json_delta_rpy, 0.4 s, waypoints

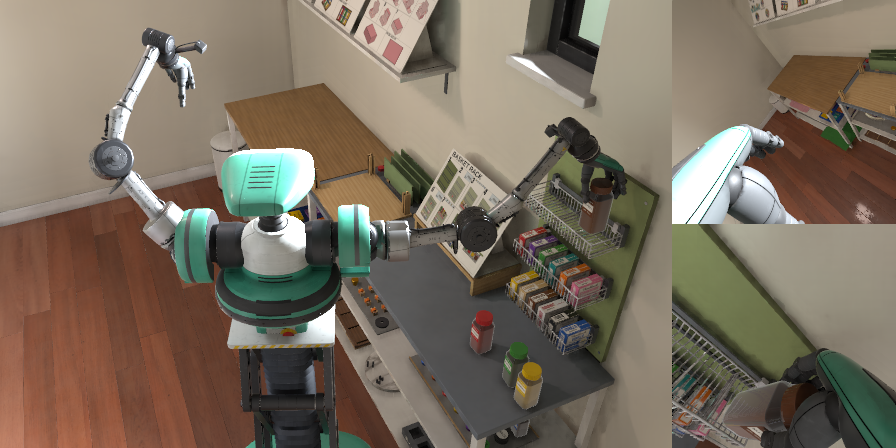R 85 -833 619, -19 -7 -98, 39 -92 -1, 50, tips 16 12 125, 21 77 126, 4 77 125, -12 77 122, -28 88 110. L 394 266 793, 0 0 -100, -100 0 0, 96, tips 15 12 123, 21 -106 124, 4 -106 125, -13 -107 122, -28 -104 102. Base. Camera -1250 -210 1543, 80 3 -60, 1 -100 -4

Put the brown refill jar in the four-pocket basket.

{"right": {"position": {"x": 1.2, "y": -8.4, "z": 1.6}, "rotation": {"roll": -1.0, "pitch": 0.3, "yaw": -0.2}, "grip": 0.37, "thumb": {"thumb_x": 0.5, "thumb_y": 29.2, "thumb_z": -6.0}, "index": {"index_x": -0.4, "index_y": -18.1, "index_z": -3.3}, "middle": {"middle_x": 0.3, "middle_y": -7.8, "middle_z": -1.5}, "ring": {"ring_x": -0.3, "ring_y": -4.1, "ring_z": -0.7}, "little": {"little_x": -0.1, "little_y": 1.1, "little_z": 0.0}}, "left": {"position": {"x": -1.0, "y": 1.5, "z": -0.1}}}
